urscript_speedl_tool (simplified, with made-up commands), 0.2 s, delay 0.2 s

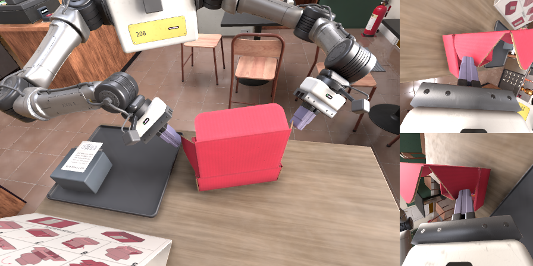R -94 382 346, 65 72 -23, -75 58 -32, 0. L 217 383 381, -59 72 -36, -80 -58 15, 0. Camera 1434, -6 72 69, 100 8 0

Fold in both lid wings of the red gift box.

right: speedl(in_tool([0.062, 0.051, -0.050, 0.07, -0.08, -0.02]), a=5)
right: rq_move(255)
left: speedl(in_tool([0.065, -0.051, -0.053, -0.07, -0.11, 0.04]), a=5)
left: rq_move(255)
